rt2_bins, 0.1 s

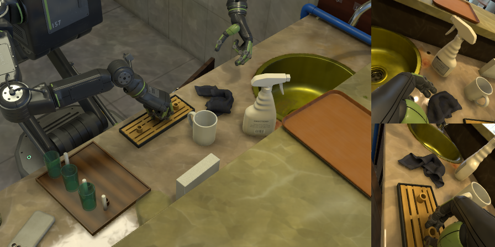R 495 24 26, -3 2 -100, 67 74 -1, 10, tips 15 34 124, 24 59 125, 6 60 125, -10 43 56, -22 42 51. L 533 302 142, 0 -81 -59, -94 -20 28, 64, tips 15 -7 124, 24 -86 125, 6 -86 125, -10 -40 66, -21 -39 60. Base. Camera 1336 -747 1153, -48 51 -71, 71 70 2

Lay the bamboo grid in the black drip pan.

0 127 128 127 128 125 128 255 128 128 128 128 128 128 128 128 128 128 128 128 128 128 128 128 128 128 128 128 128 84 128 128 128 128 128 128 128 128 128 128 128 128 128 128 128 128 128 128
